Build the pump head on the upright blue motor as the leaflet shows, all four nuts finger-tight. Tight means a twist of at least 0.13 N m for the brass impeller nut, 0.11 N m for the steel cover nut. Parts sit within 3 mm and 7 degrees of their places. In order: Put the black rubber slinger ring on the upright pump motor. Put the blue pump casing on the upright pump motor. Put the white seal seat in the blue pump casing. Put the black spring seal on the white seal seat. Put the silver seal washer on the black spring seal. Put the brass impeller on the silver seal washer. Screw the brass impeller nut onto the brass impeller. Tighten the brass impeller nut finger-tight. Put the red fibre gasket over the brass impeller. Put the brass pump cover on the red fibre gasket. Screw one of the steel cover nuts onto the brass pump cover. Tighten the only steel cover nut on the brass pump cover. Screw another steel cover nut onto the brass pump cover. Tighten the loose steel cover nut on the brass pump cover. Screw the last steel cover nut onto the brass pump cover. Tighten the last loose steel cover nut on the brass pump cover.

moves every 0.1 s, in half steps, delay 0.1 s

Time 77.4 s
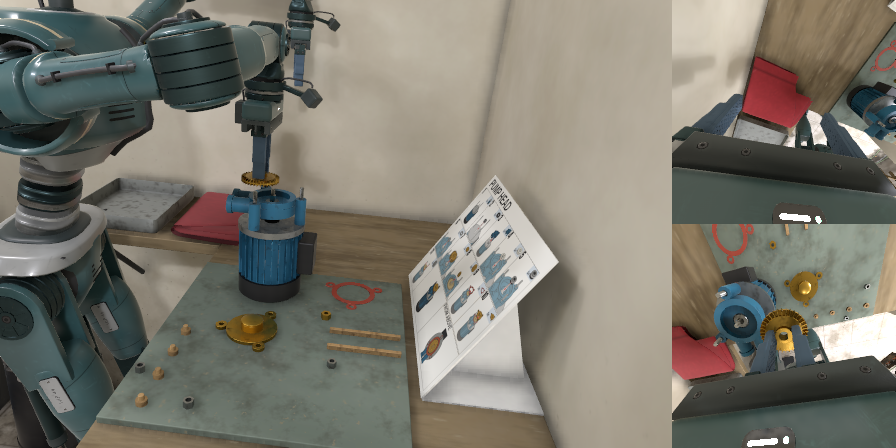C522 R473566470499600499494499400023e464515393 L480542585500600500509500400110e406488601

R517512594502482499500
R510526562502488499500
R506534532502494499500
R504530512
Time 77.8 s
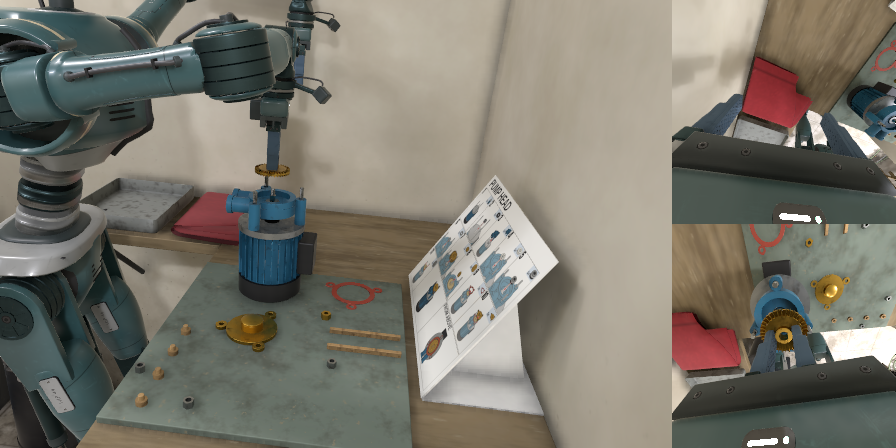C522 R476569487499600500505500400023e471515411 L480542585500600500509500400110e406488601

R502522503
R502514499
R500510500
hold
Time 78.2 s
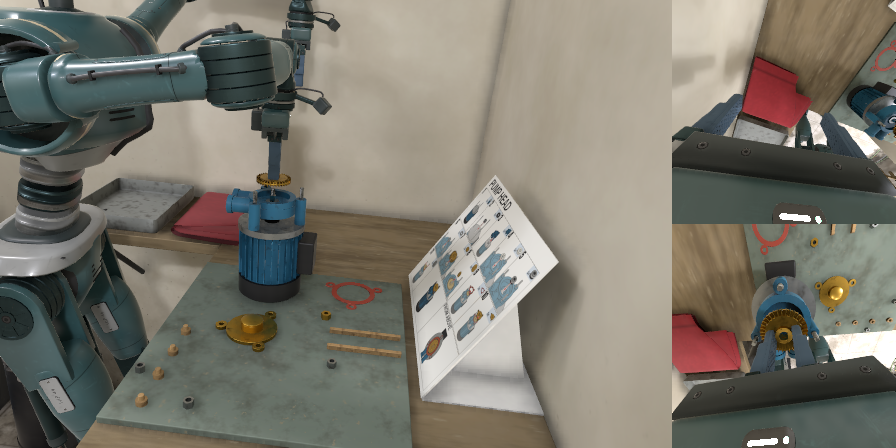C522 R476574488499600500506500400023e472518413 L480542585500600500509500400110e406488601

hold
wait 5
R499502498
R499506498
R499510498
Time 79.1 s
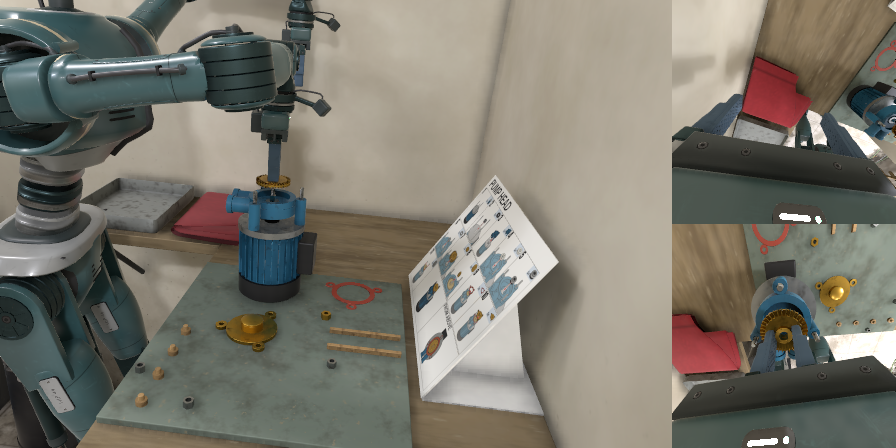C522 R476574488499600500505500400023e472518413 L480542585500600500509500400110e406488601

R500510500
R500510500
R500510500
R500510500
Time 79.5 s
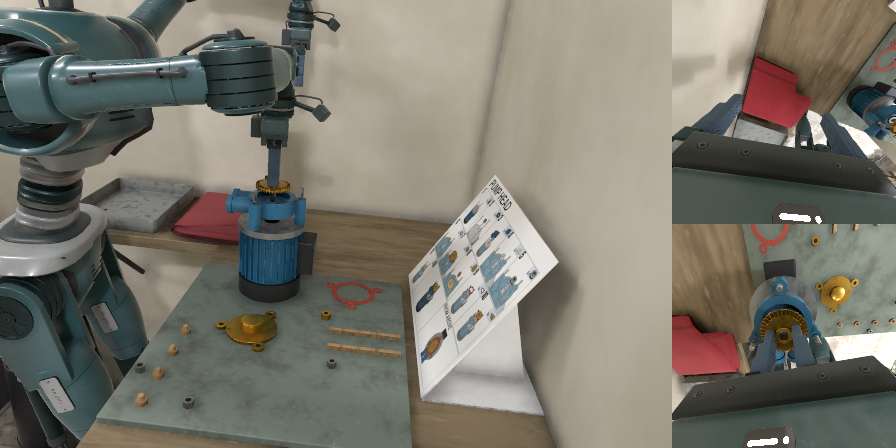C522 R476577488499600500505500400023e472520413 L480542585500600500509500400110e406488601

R500510500498502501500
R500510500
R500510500500500500500
R500510500
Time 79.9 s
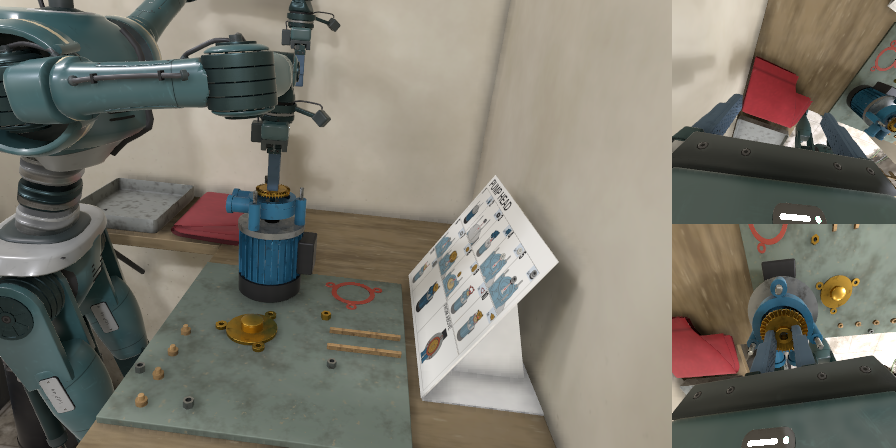C522 R476579488499600500505500400023e472521413 L480542585500600500509500400110e406488601

R500510500
R500510500
R500510500
R500508500
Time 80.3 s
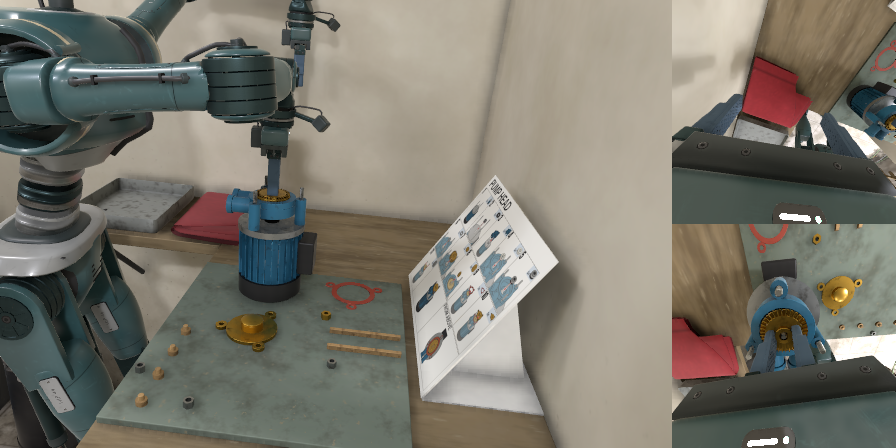C522 R476581488499600500505500400023e472522413 L480542585500600500509500400110e406488601

hold
hold
hold
R500506500
R500512500
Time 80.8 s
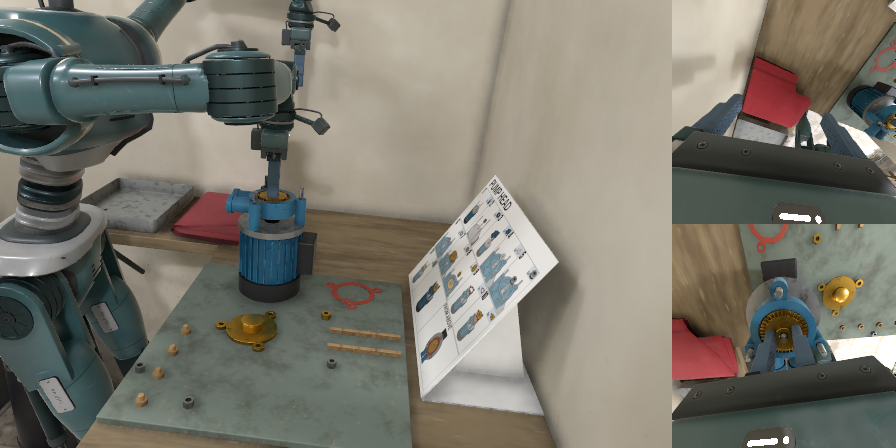C522 R476582488499600500505500400023e472523413 L480542585500600500509500400110e406488601

R499516498
R500516500
R500516500
R500518500
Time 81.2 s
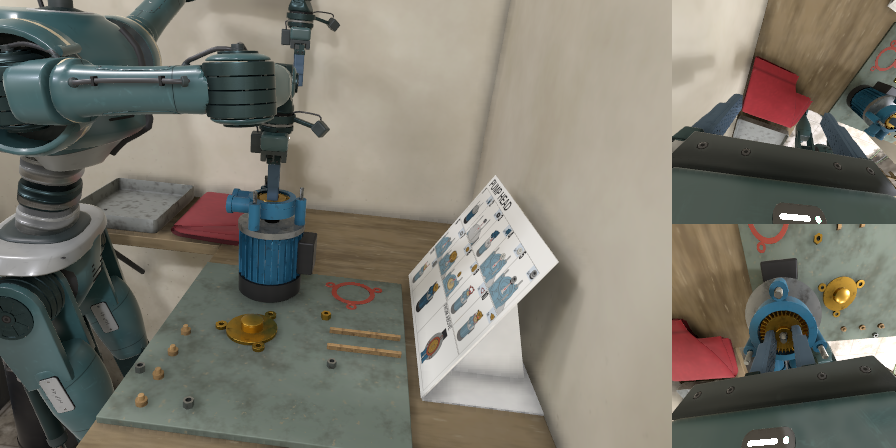C522 R476584488500600500505500400023e473523413 L480541585500600500509500400110e406488601

R500520500
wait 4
R500510500
R500502500
R500500500
R500500500500500500510
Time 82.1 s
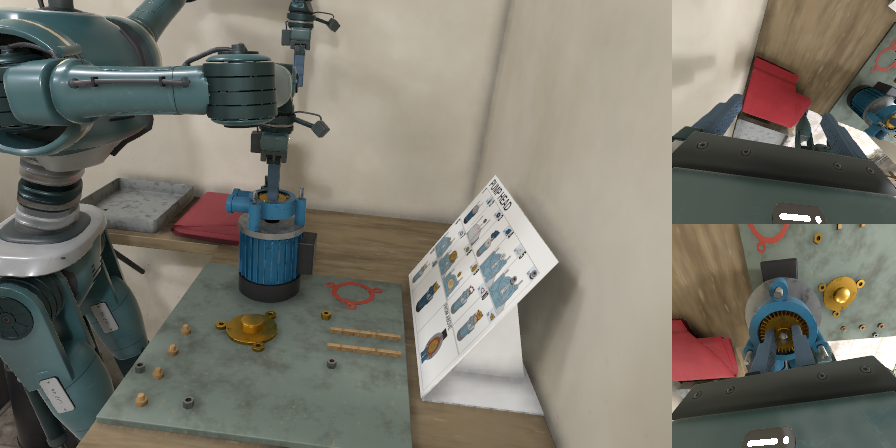C522 R476584488499600500505500400023e473524413 L480542585500600500509500400110e406488601

hold
hold
hold
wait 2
R500480500
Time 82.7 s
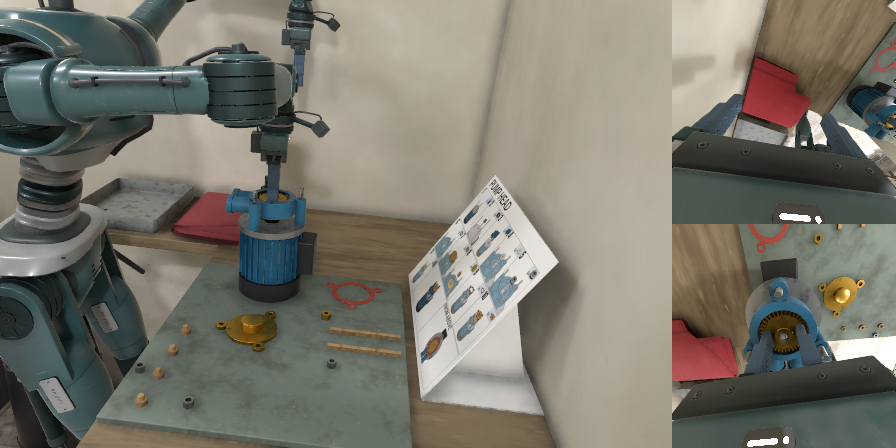C522 R476584488499600500505500400033e473523413 L480542585500600500509500400110e406488601

R502456499500500500497e496470501
R508428494500498500500
R521416482500494500500
R553440457500482500500
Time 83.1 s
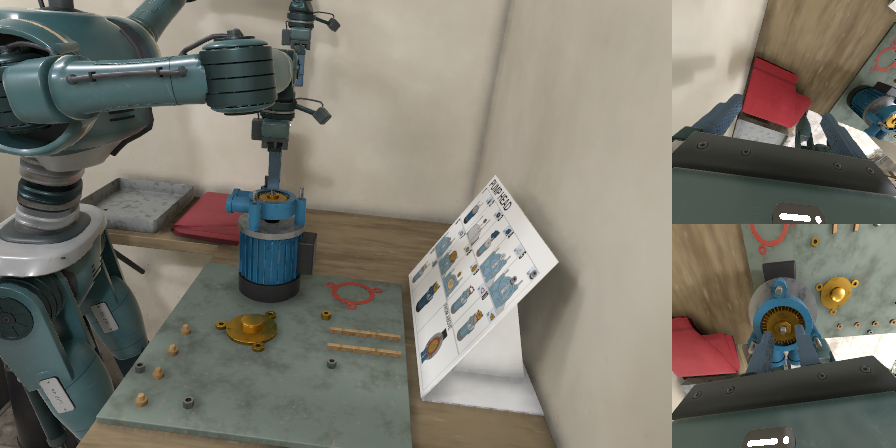C522 R477575487499600500506500400030e472518412 L480542585500600500509500400110e406488601

R580484434498472501500
R584538431498466501500
R571580441500464500500
R555606453500464500500
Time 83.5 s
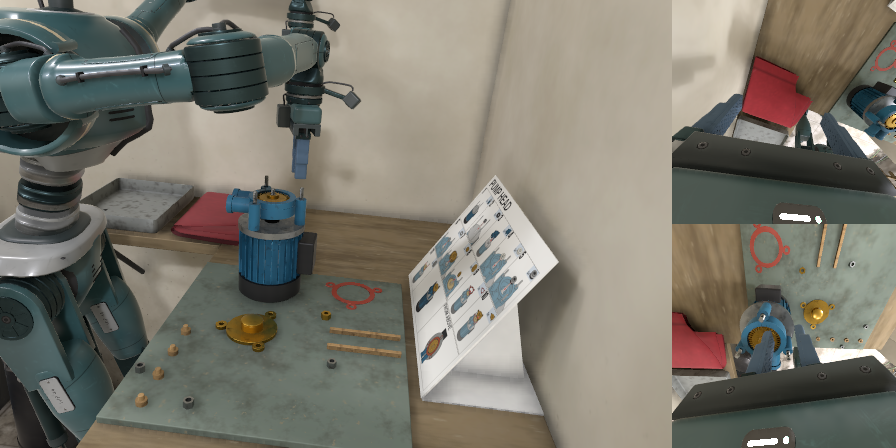C522 R491570476499600500523500403030e470519404 L480542585500600500509500400110e406488601

R546614461500466500500
R544618463499466498500
R543618464500466497500e498552494
R533614471502474499500e499548498 Le500500500
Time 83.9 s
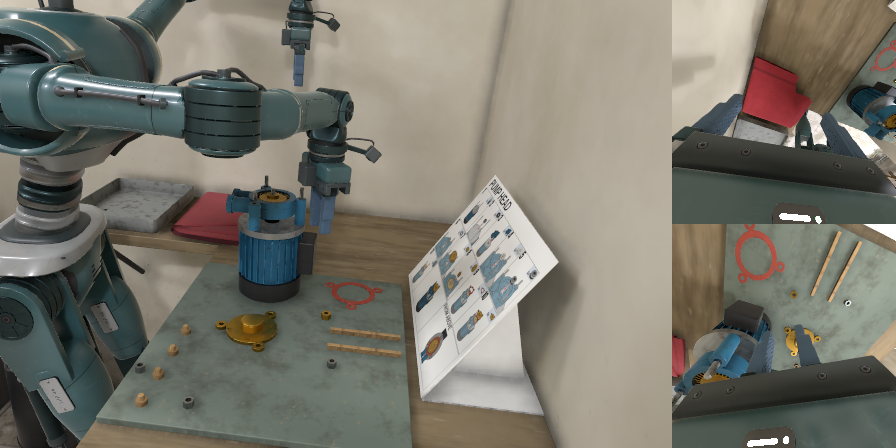C522 R502594467499600499547500411030e470531400 L480542585500600500509500400110e406488601

R522606479502482499500
R511586492499490498500
R504560499
R498542501
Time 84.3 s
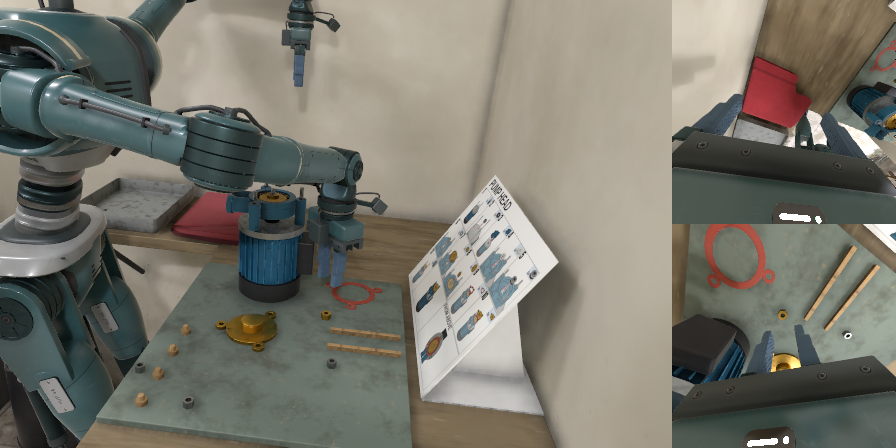C522 R507615462500600499559500419030e469541401 L480542585500600500509500400110e406488601

R500528500
R500516500
R500510500
R500506500
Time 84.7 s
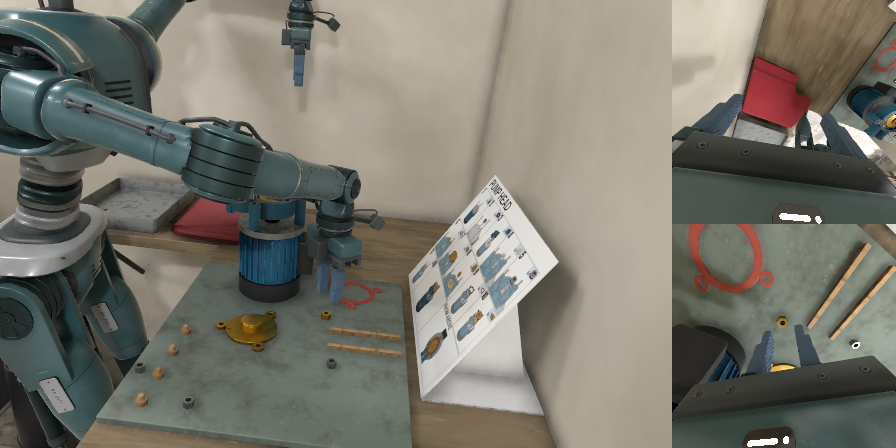C522 R507622462500600499559499419030e469544402 L480542585500600500509500400110e406488601

hold
hold
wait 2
R498514501503500500500
R500530503
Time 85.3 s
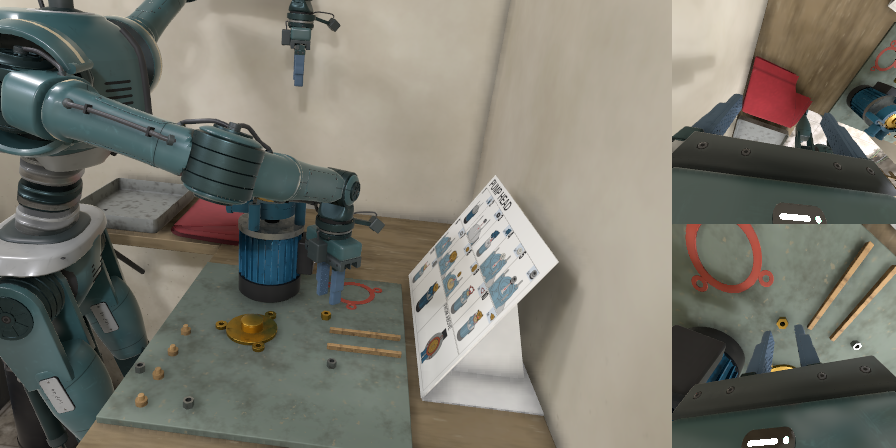C522 R507623462500600499559499419030e469545402 L480542585500600500509500400110e406488601

R498542501
R500542503
R498534501
R500522500
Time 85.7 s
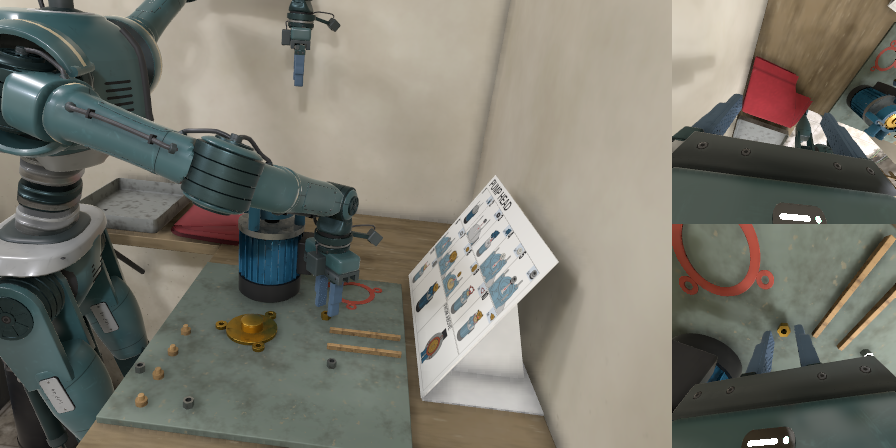C522 R507631463500600500559500419030e469549404 L480542585500600500509500400110e406488601

hold
R500502500
hold
hold
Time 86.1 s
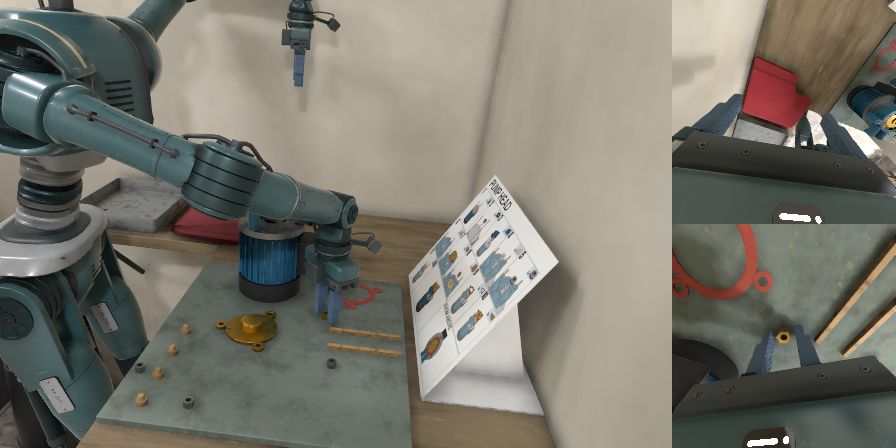C522 R507633463500600500559500419030e469551404 L480542585500600500509500400110e406488601

R500500500500500500480
hold
hold
hold
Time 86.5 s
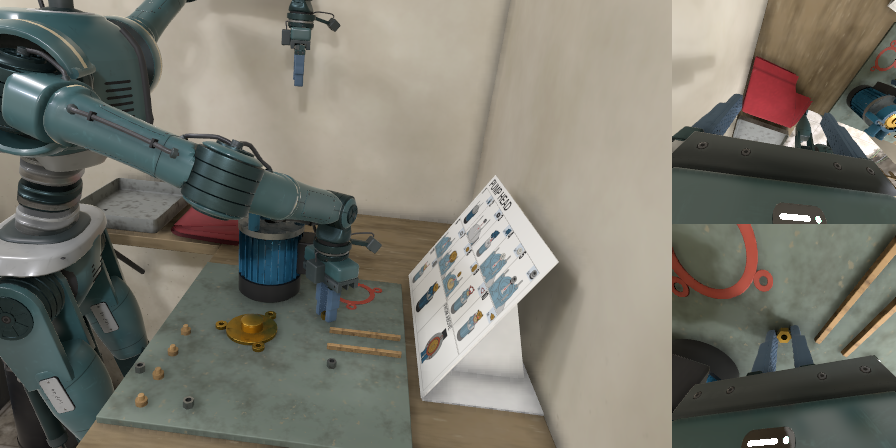C522 R507633463500600500559500419019e469551404 L480542585500600500509500400110e406488601

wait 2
R500482500
R500458500
R503428500500498500500
R500408500500494500500
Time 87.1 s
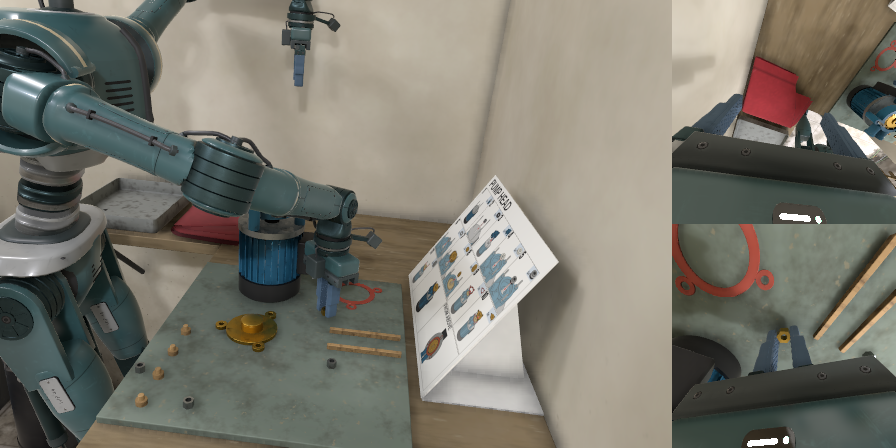C522 R507629463500600500559500419018e469548403 L480542585500600500509500400110e406488601

R500392500500492500500
R500384500501490502500
R500378500500488503500
R500378503498488501500
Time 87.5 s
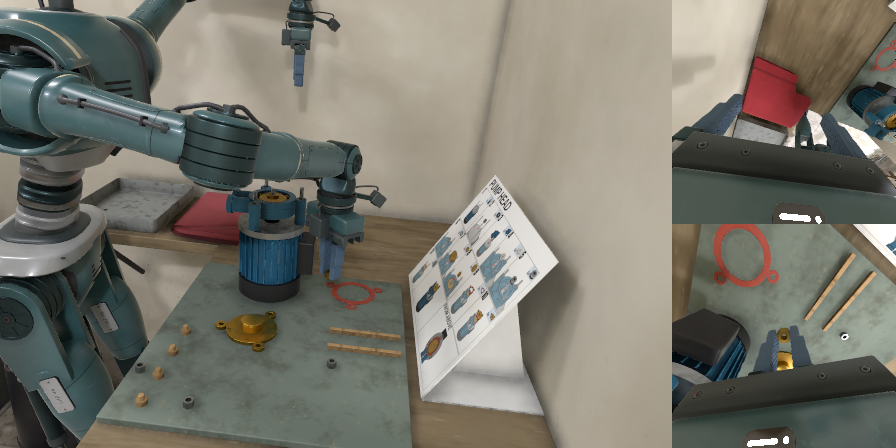C522 R507608463500600501563501422018e469538399 L480542585500600500509500400110e406488601

R493380508500488500500e499440498
R482384516500488500500e498438504
R459402535500484500500
R436428554500480500500
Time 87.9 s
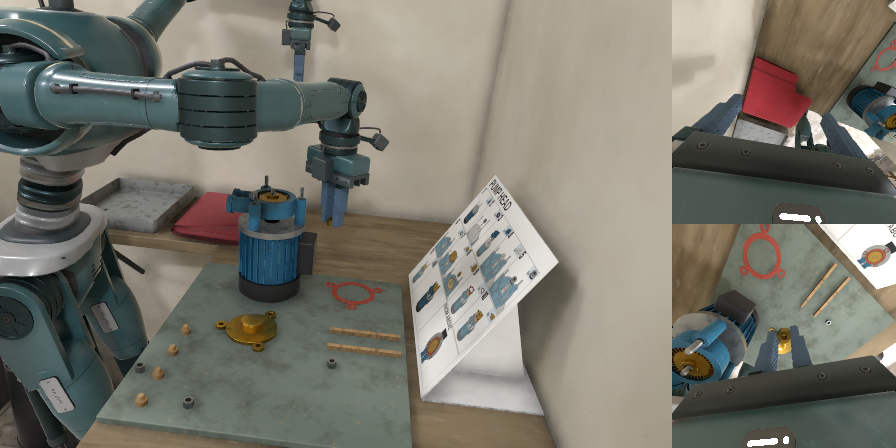C522 R505582464500600501570500428018e469525398 L480542585500600500509500400110e406488601

R420458566501478502500
R413482571501480502500
R418496567501484502500
R431500558500486500500
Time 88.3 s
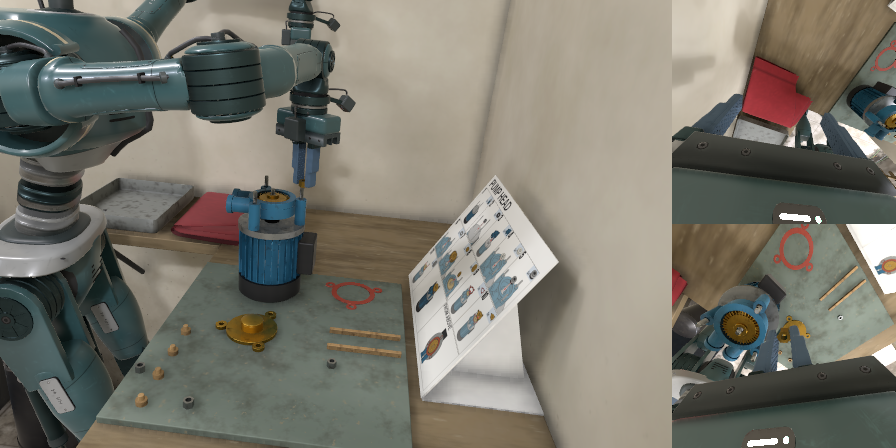C522 R489572477500600501580501440018e470520404 L480542585500600500509500400110e406488601

R447502543500488500500
R465506530500492500500
R480510517501496502500
R490514507
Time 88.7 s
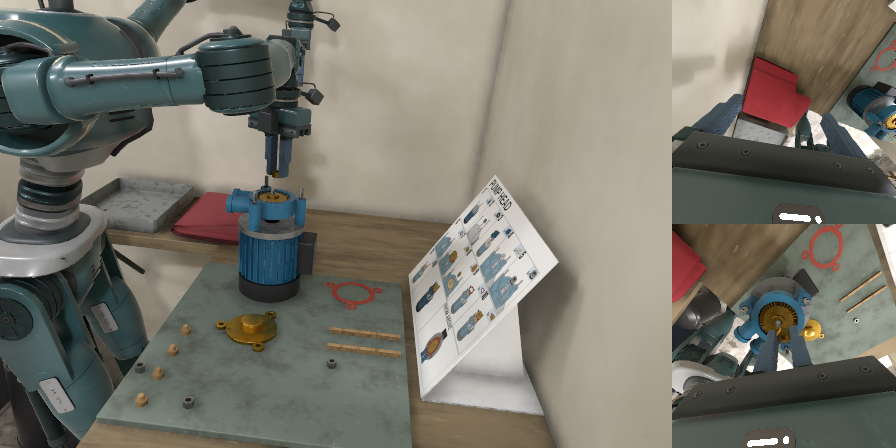C522 R478572487500600501585500447018e472519412 L480542585500600500509500400110e406488601

R497512502
R500508500
R500504500
hold
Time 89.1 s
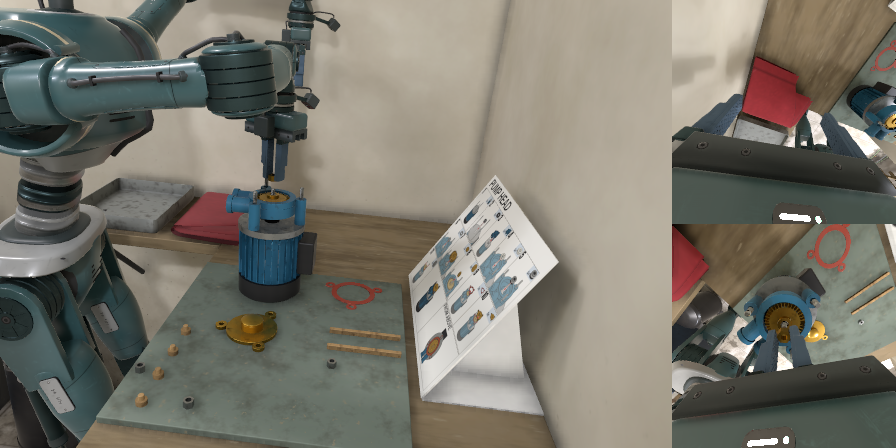C522 R476575488500600501585501447018e472521413 L480542585500600500509500400110e406488601

hold
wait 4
R500502500
R500506500
R500510500
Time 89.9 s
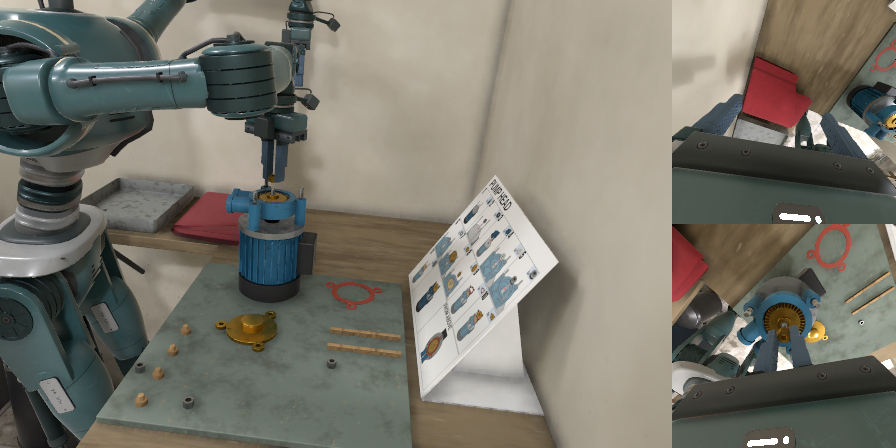C522 R476575488500600501585501447018e472521413 L480542585500600500509500400110e406488601

R500512500
R500512500
R502510499
R502510499
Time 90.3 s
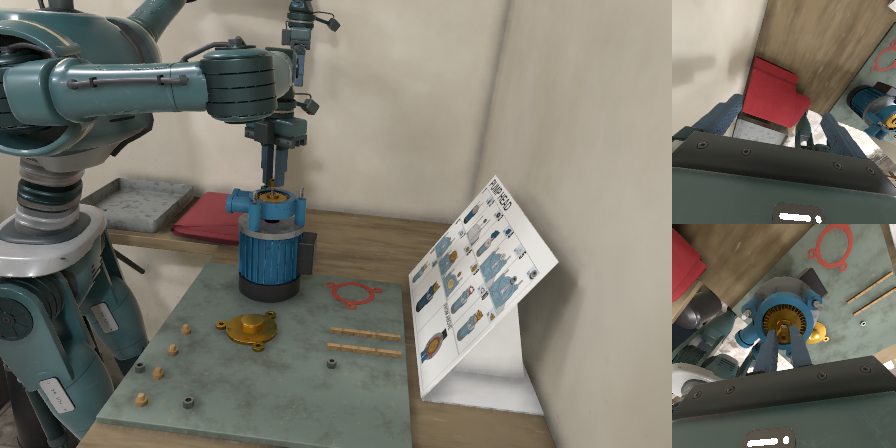C522 R476577488499600501585501447018e472522413 L480542585500600500509500400110e406488601

R500510500
R500512500
R500510500
R500508500
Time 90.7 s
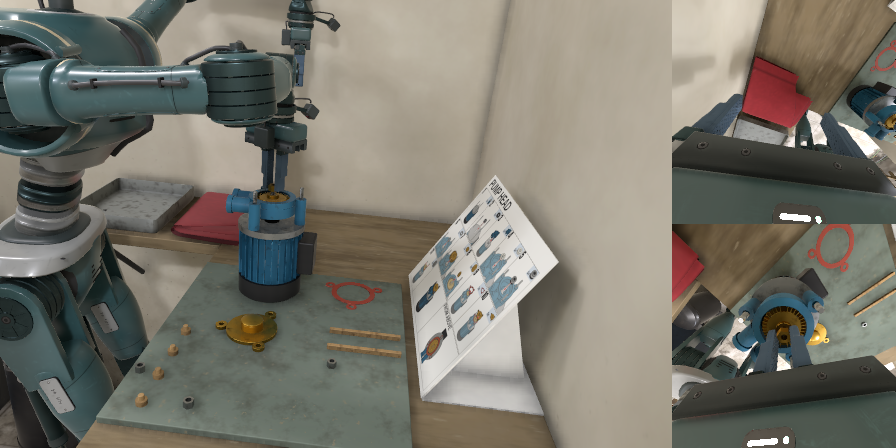C522 R477580488499600501585501447018e472523412 L480542585500600500509500400110e406488601

hold
hold
hold
R500502500500546500492e500492503
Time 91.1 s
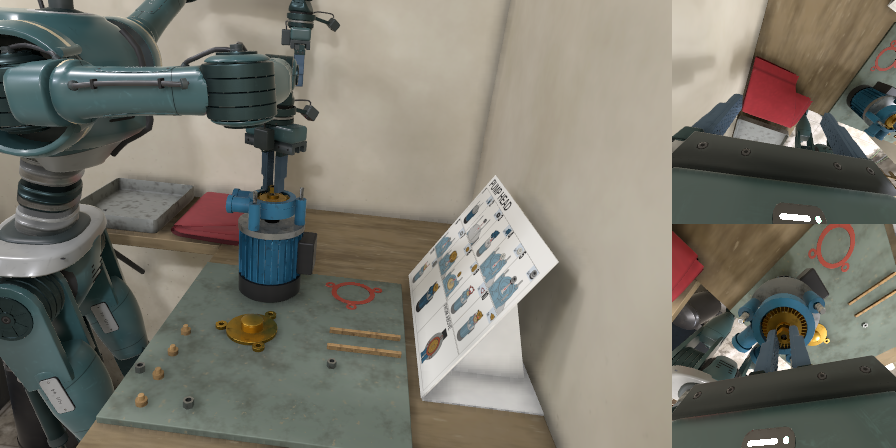C522 R476580488500600501585501447017e472523412 L480542585500600500509500400110e406488601

R500502500499592498500
R500502500499610498500
R500502500500612500500
R500502500500612500500e498488501
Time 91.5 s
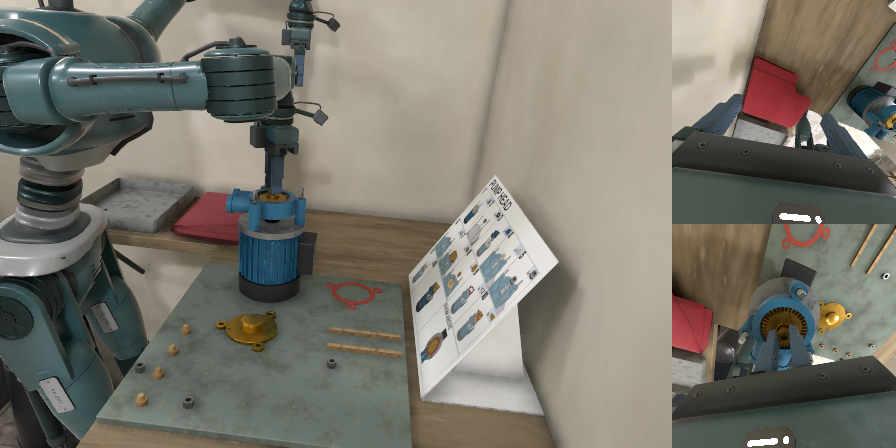C522 R476580488500600501539501408016e472522413 L480542585500600500509500400110e406488601

R500502500500614500500
R500502500499614498500
R500502500499614498500
R500502500499614498500
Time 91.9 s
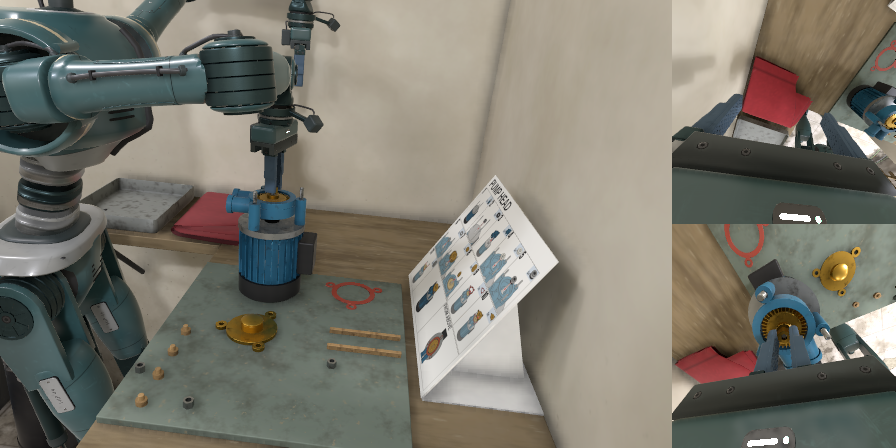C522 R476580488501600501458501409016e472520413 L480542585500600500509500400110e406488601

R500502500500612500500e498486504
R501502502500612500500
R501502502499614498500
R501502502499614498500
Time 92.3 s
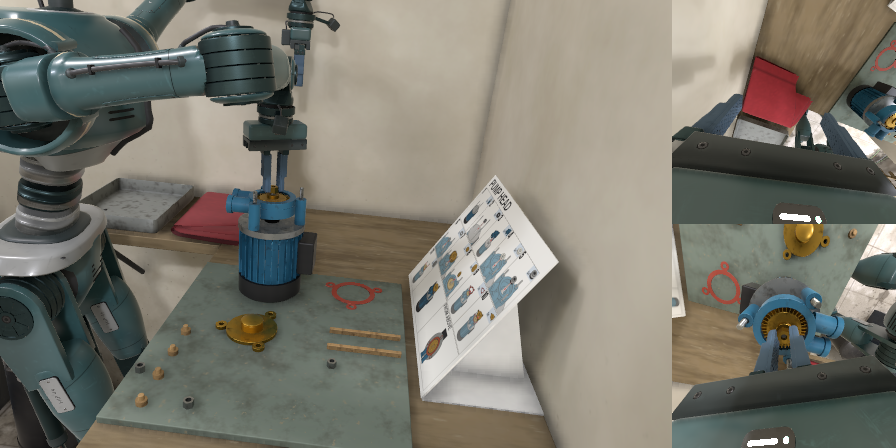C522 R476580488501600500405501468016e472517414 L480542585500600500509500400110e406488601

R501502502499614498500e498484507
R501502502499612498500
R503502500499614498500
R503502500499614498500
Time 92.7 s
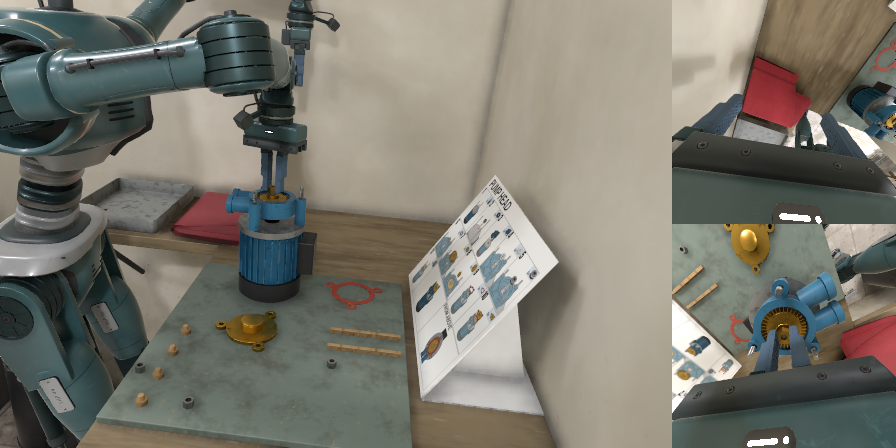C522 R476580488500600499412500548016e471514414 L480542585500600500509500400110e406488601

R503502500499614498500e495480504
R503502500499614498500
R503502500499612498500
R503502500498612497500
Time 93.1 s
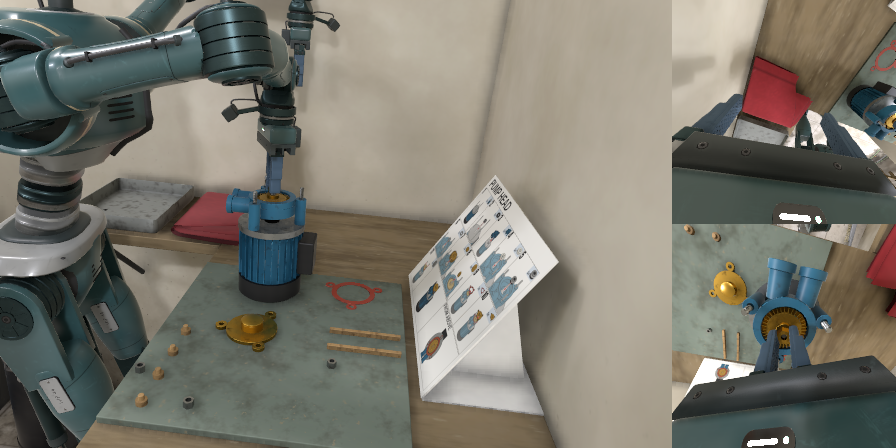C522 R476580488499600500475500597016e470511415 L480542585500600500509500400110e406488601

R503502500498614497500
R503502500499614498500
R504502499499612498500
R503502498499604498500e491474509
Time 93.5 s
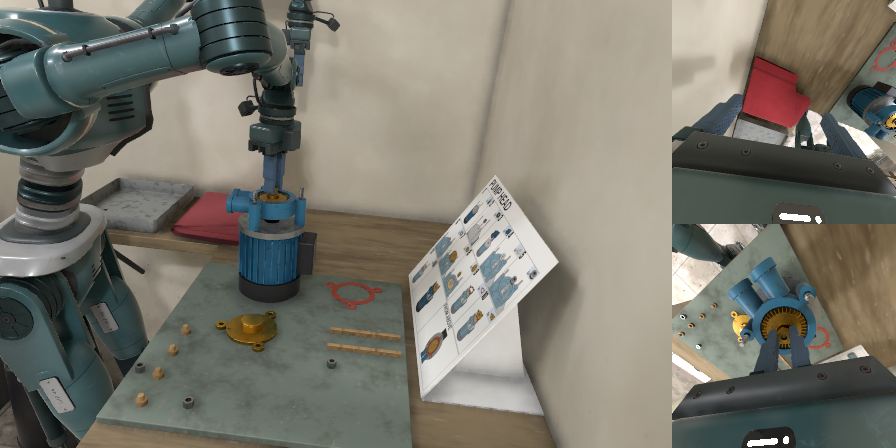C522 R476580488499600500554501584016e469508416 L480542585500600500509500400110e406488601

R503502498499588498500
R503500498497554500500
hold
hold
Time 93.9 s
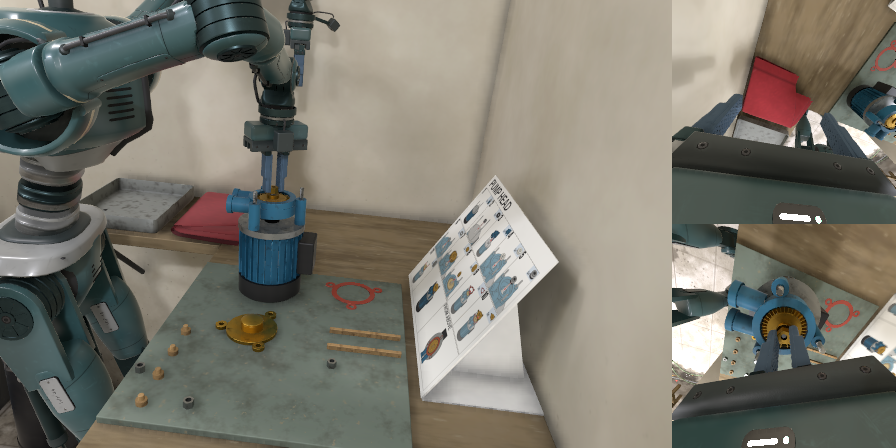C522 R476580488499600501588501547016e468504417 L480542585500600500509500400110e406488601

hold
R503500498499500498510
hold
hold
R500500500
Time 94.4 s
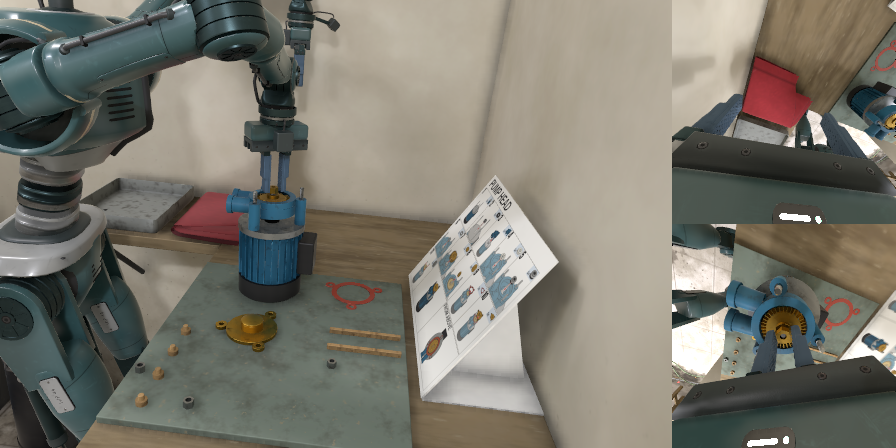C522 R477581488499600500589500546026e468503417 L480542585500600500509500400110e406488601

R498500501500474500500
R500500500500430500500
R500500500498398501500
R501500502500390500500
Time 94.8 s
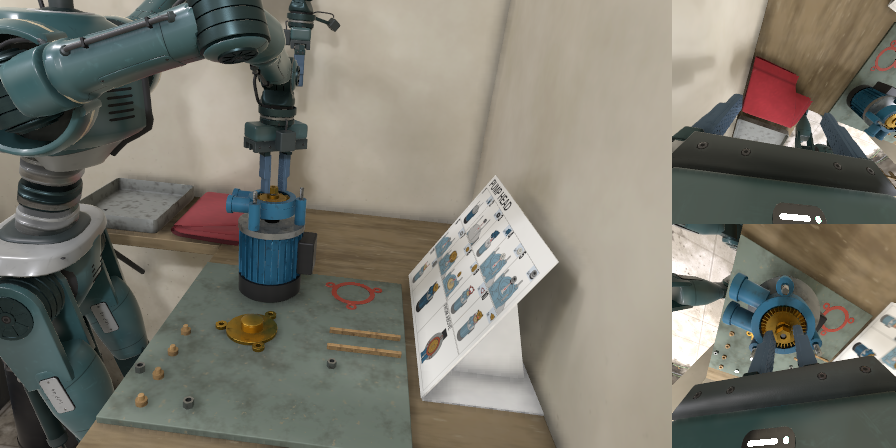C522 R476581488499600500576500565026e468505416 L480542585500600500509500400110e406488601

R498500501501386502500
R500500500501388502500
R500500500500386500500
R500500500500386500500
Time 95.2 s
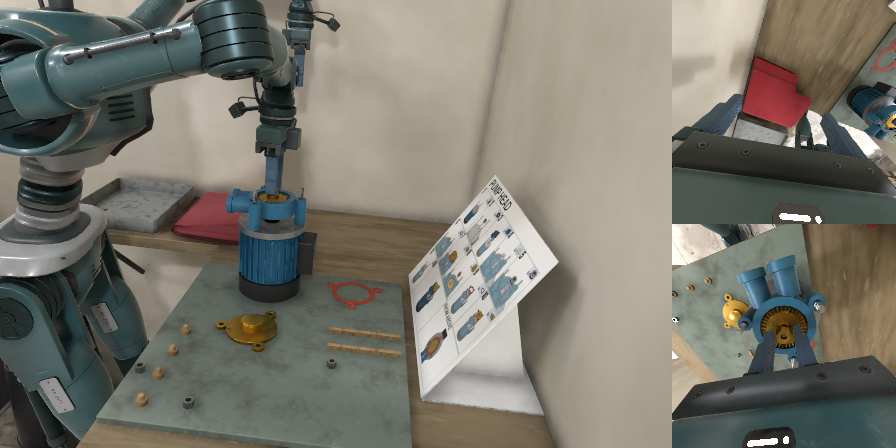C522 R476580488499600500505500600026e470510415 L480542585500600500509500400110e406488601

R500502500500386500500e503512498
R500500500501386502500
R500500500501386502500
R500500500501388502500
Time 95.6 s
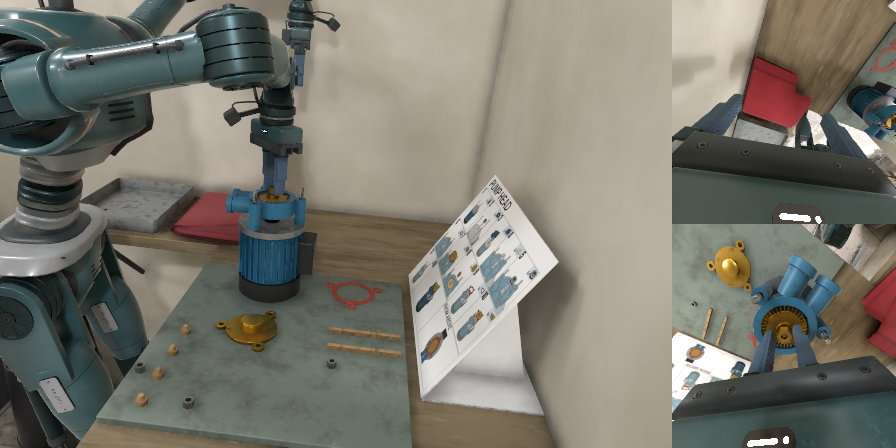C522 R477580488500600499430501571026e471513415 L480542585500600500509500400110e406488601

R498500501500388500500
R500500500500386500500e502510499
R500500500501388502500
R500500500501388502500
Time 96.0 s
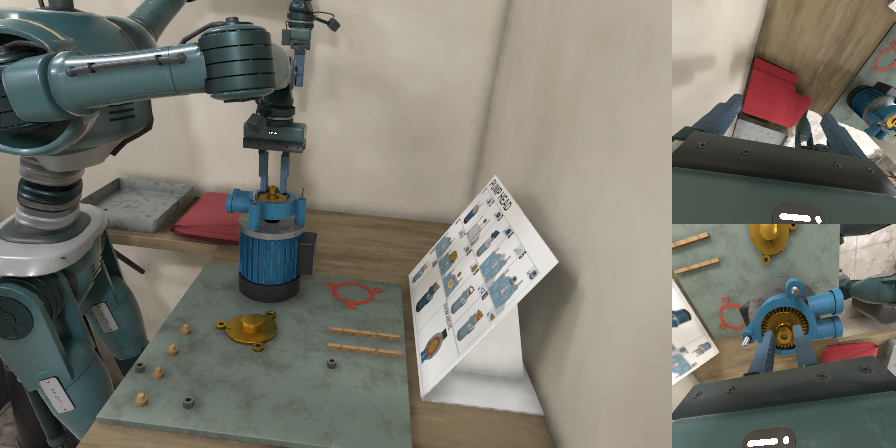C522 R477580488501600500400501498026e471516414 L480542585500600500509500400110e406488601

R500502500501386502500
R500500500500384500500
R500500500500388500500e501506502
R500500500498388501500
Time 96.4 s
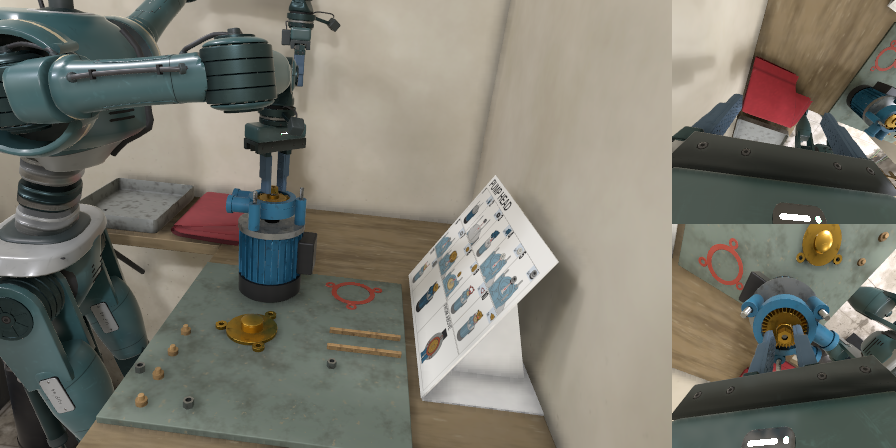C522 R477581488500600501434501425026e472519413 L480542585500600500509500400110e406488601

R500500500498386501500
R500500500501386502500
R500500500501386502500
R500500500500386500500
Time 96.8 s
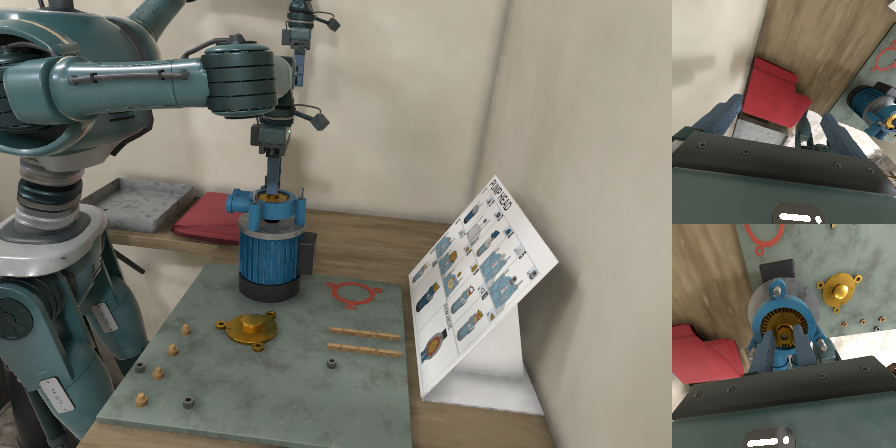C522 R477580488500600500509500400026e472521413 L480542585500600500509500400110e406488601

R500500500500392500500e501502504
R500500500498402501500
R500500500498430501484
R500500500500466500500
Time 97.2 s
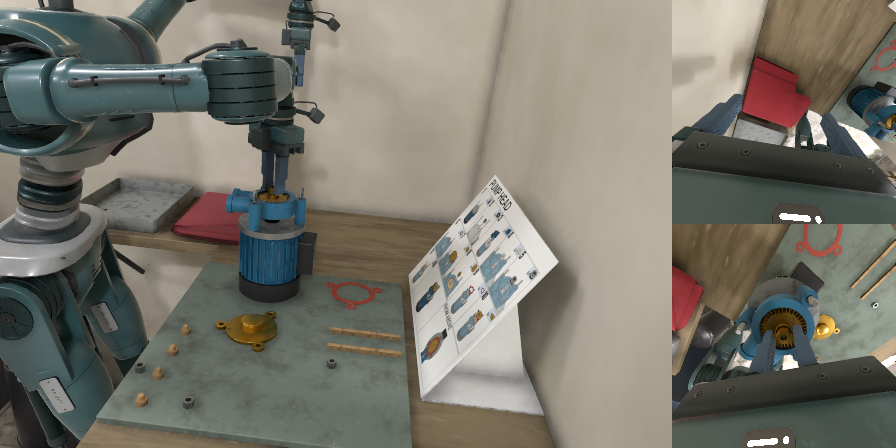C522 R477580488500600500576500435026e472523413 L480542585500600500509500400110e406488601

R500500500500490500500
hold
R500500500500526500500
R500500500500570500493
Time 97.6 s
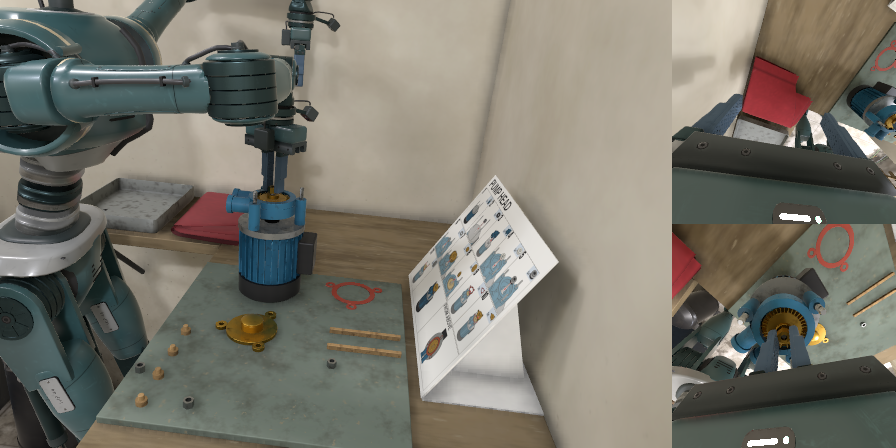C522 R477580488500600500585500448016e473523413 L480542585500600500509500400110e406488601

R500500500500600500500
R500500500499610498500
R500500500499614498500e498486501
R500500500499614498500
